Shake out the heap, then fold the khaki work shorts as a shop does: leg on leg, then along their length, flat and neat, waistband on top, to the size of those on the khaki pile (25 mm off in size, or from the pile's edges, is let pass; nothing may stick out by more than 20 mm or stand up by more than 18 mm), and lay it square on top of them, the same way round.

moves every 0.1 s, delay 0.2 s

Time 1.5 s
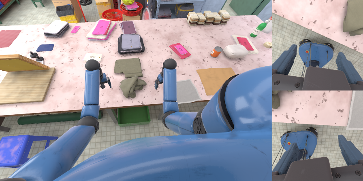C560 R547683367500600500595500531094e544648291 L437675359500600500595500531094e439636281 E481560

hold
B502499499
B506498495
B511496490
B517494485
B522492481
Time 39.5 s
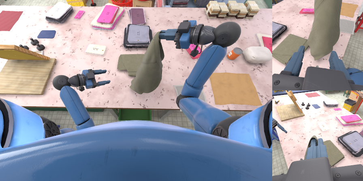C566 R524589357424541551545476586003e560637294 L453646339579545542536521409060e441651249 E500566

hold
hold
hold
hold
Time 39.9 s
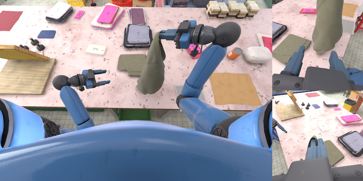C566 R524589357424541551545476586003e560637294 L453646339579545542536521409060e441651249 E500566

hold
hold
hold
hold
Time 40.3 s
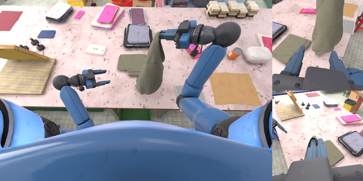C566 R524589357424541551545476586003e560637294 L453646339579545542536521409060e441651249 E500566

hold
hold
hold
hold
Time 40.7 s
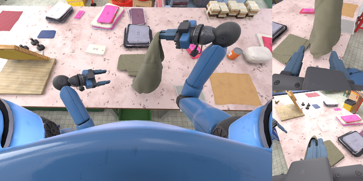C566 R524589357424541551545476586003e560637294 L453646339579545542536521409060e441651249 E500566

hold
hold
hold
hold
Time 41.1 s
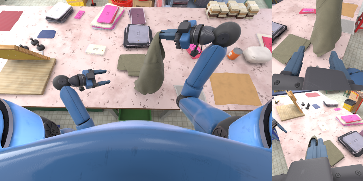C566 R524589357424541551545476586003e560637294 L453646339579545542536521409060e441651249 E500566

hold
hold
hold
hold
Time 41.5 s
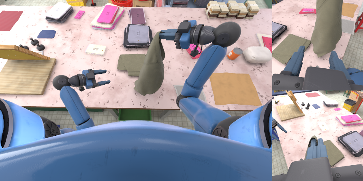C566 R524589357424541551545476586003e560637294 L453646339579545542536521409060e441651249 E500566

hold
hold
hold
hold
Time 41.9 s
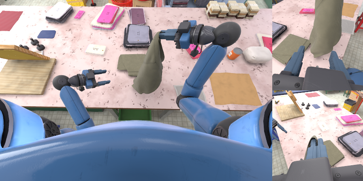C566 R524589357424541551545476586003e560637294 L453646339579545542536521409060e441651249 E500566

hold
hold
hold
hold
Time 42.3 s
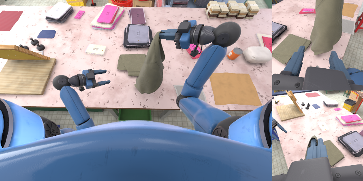C566 R524589357424541551545476586003e560637294 L453646339579545542536521409060e441651249 E500566

hold
hold
hold
hold
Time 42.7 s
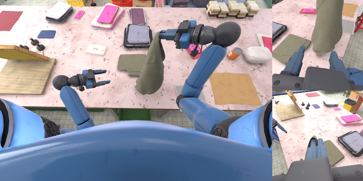C566 R524589357424541551545476586003e560637294 L453646339579545542536521409060e441651249 E500566

hold
hold
hold
hold
